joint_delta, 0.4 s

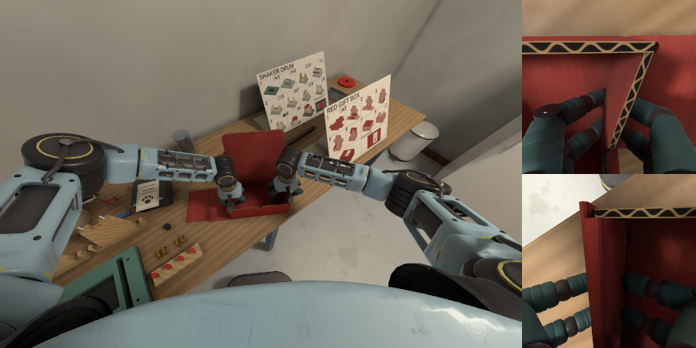R joints 51 33 -79 93 56 -82 -32, 437 -126 20, 0 -3 -100, -3 100 -3, 20, tips 19 -19 107, 19 17 107, -19 18 107, -19 -17 107. L joints 83 21 -121 92 77 -56 -12, 432 77 16, 5 0 -100, -2 100 0, 0, tips 18 4 129, 19 -9 128, -19 -7 129, -19 7 129. Torso joints 814. Base. Head -5 56. Camera 120 -6 652, 56 -5 -83, -9 -100 0

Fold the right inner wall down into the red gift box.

R499498497488497502493486t500506498i500492497m500492497r500507497 L488493495484492510501500t501492497i500512495m500511495r500488495 T499 B500500500
